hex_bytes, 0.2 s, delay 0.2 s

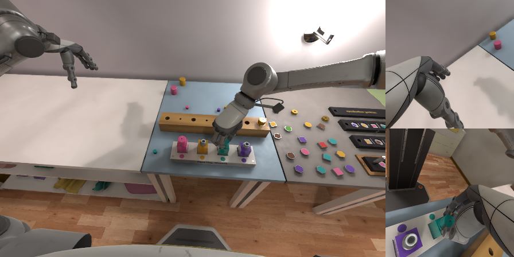R 116 449 312, 2 100 0, -83 2 -56, 21, tips 15 30 134, 26 67 135, 6 67 135, -11 47 60. L -397 304 508, 0 100 0, -7 0 -100, 104, tips 9 10 133, 25 -112 135, 6 -113 135, -11 -113 131. Base. Camera 539, 0 77 64, 100 0 0

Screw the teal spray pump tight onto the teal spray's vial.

7FF7FF7FC7F580F8C0F0280080080080080080080D8047FE800800800800800800800800800000800800800800800800800800800800800800800800800
